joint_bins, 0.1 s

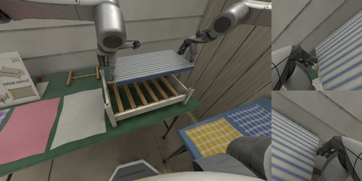R joints 104 98 -98 103 -87 53 -150, 589 -405 233, 3 4 -100, 100 -1 3, 98, tips 10 -5 133, 24 104 136, 7 113 135, -11 113 132. L joints 111 42 -79 106 -103 99 -84, 543 25 238, 2 14 -99, -97 -24 -6, 101, tips 9 6 133, 24 -110 136, 6 -113 135, -11 -113 131. Torso joints 568. Base. Head -12 46. Camera 133 -19 508, 68 -14 -72, -21 -98 0

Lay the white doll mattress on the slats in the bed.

126 133 127 132 127 125 126 238 128 128 128 128 128 128 128 128 128 128 128 128 129 123 126 130 129 128 135 250 128 128 128 128 128 128 128 128 128 128 128 128 128 128 128 128 128 128
